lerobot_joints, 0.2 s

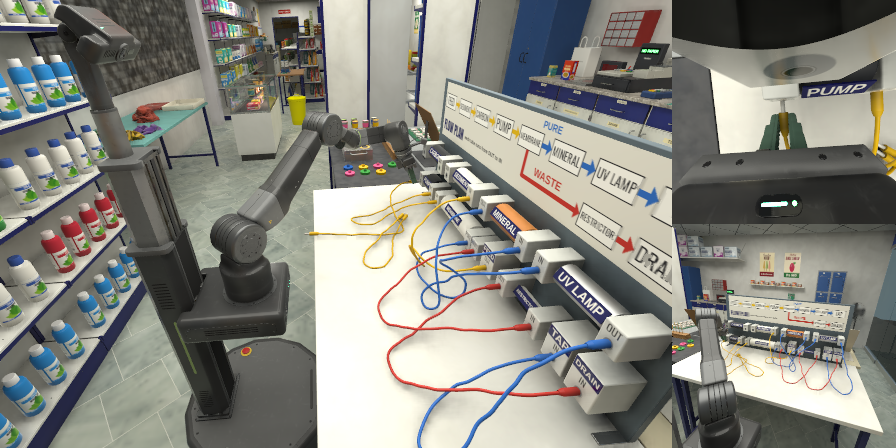R joints -45 65 33 -16 68 50, 694 472 83, 37 0 -93, -1 -100 0, 12. Torso joints 387. Base. Camera 305 -789 635, 4 86 -51, 100 -7 -5
{"j1.pos": -45.5, "j2.pos": 65.2, "j3.pos": 32.6, "j4.pos": -16.5, "j5.pos": 67.6, "j6.pos": 50.2, "grip.pos": 11, "t1.pos": 387.1, "forward.pos": 0.0, "left.pos": 0.0, "turn_left.pos": 0.0}

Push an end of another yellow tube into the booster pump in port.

{"j1.pos": -44.9, "j2.pos": 66.6, "j3.pos": 29.5, "j4.pos": -15.7, "j5.pos": 69.6, "j6.pos": 48.9, "grip.pos": 0, "t1.pos": 387.2, "forward.pos": -0.1, "left.pos": 0.0, "turn_left.pos": 0.0}
